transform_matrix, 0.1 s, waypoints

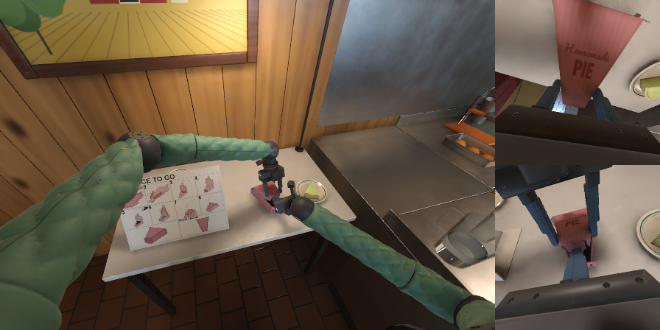R 685 -237 94, 73 19 -65, 25 -97 0, 0. L 723 -228 107, -36 -10 -93, 25 -97 0, 60. Base. Camera 147 -18 821, 74 -11 -67, -15 -99 0
right matrix: 0.635 0.246 0.732 0.685 0.160 -0.969 0.188 -0.237 0.756 -0.002 -0.655 0.094; gripper: 0.000
left matrix: 0.898 0.248 -0.364 0.723 0.229 -0.969 -0.095 -0.228 -0.377 0.002 -0.926 0.107; gripper: 0.060
base: 0.000 0.000 0.000

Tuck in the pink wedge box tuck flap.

right matrix: 0.636 0.246 0.731 0.683 0.160 -0.969 0.187 -0.238 0.755 -0.002 -0.656 0.078
left matrix: 0.898 0.248 -0.364 0.718 0.229 -0.969 -0.094 -0.229 -0.376 0.001 -0.926 0.091; gripper: 0.058
base: 0.000 0.000 -0.001
